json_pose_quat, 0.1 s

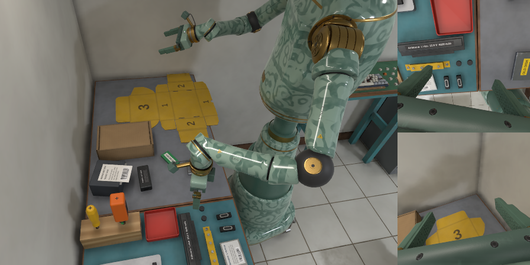R 562 -177 353, 91 -6 -41, 1 -99 16, 110. L 336 419 170, 0 0 -100, 0 -100 0, 110. Base. Camera 322 946 990, 4 -69 -72, -99 -12 6
{"right": {"position": [0.562, -0.177, 0.353], "rotation": [0.064, 0.838, 0.046, 0.541], "gripper": 0.110}, "left": {"position": [0.336, 0.419, 0.170], "rotation": [0.000, -1.000, 0.000, 0.001], "gripper": 0.110}, "base": [0.000, 0.000, 0.000]}

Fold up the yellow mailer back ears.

{"right": {"position": [0.561, -0.176, 0.354]}, "left": {"position": [0.335, 0.419, 0.170], "rotation": [0.000, -1.000, -0.001, 0.000]}, "base": [0.025, -0.019, -0.004]}
